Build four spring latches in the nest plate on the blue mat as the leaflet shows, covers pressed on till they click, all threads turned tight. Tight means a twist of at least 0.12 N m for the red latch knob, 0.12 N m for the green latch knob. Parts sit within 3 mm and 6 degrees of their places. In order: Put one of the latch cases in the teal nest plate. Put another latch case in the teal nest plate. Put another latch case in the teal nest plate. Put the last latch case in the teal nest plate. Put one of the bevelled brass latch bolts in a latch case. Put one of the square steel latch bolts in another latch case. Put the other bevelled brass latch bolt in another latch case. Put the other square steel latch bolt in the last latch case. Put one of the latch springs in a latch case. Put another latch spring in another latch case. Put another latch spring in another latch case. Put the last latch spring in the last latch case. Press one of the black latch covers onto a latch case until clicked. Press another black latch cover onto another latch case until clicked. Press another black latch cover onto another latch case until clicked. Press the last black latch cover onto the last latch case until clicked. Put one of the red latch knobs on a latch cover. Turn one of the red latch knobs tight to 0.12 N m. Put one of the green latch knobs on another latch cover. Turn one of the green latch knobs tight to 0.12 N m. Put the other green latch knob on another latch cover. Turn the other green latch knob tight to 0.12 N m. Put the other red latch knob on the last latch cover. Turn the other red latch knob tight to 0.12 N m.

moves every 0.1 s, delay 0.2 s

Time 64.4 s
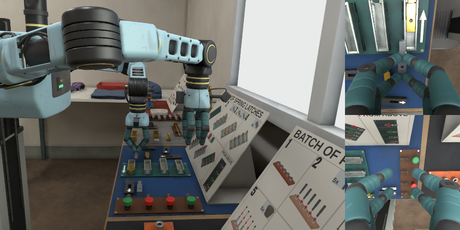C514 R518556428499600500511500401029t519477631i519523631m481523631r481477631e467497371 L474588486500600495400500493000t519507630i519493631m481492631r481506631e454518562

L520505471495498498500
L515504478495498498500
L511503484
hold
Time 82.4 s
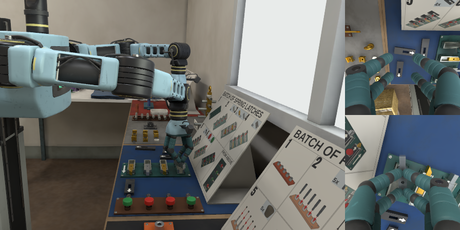C514 R510590471504599489410499457000t519493630i519508630m481507629r481493629e479516410 L508556525500600500511500401030t518523631i519477631m481477631r481523631e446504572

hold
hold
R499499499500500499500
hold
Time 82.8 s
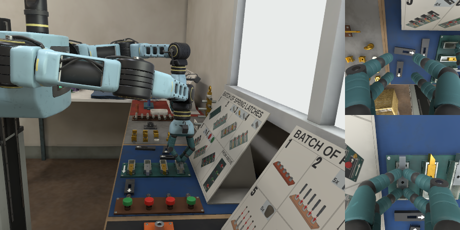C514 R512590474501599487401499489000t519493630i519508630m481507629r481493629e478518414 L508556525500600500511500401030t518523631i519477631m481477631r481523631e446504572

hold
hold
R499501499
R499503499
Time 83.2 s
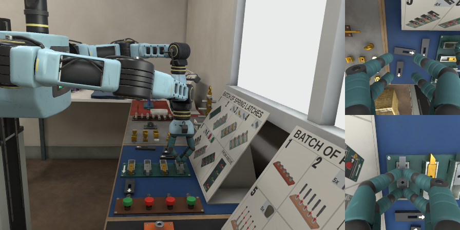C514 R512590474502599487401500489000t519493630i519508630m481507629r481493629e478517414 L508556525500600500511500401030t518523631i519477631m481477631r481523631e446504572

R499504499
R499505499
R498505499501500500500
R498505498503500500500
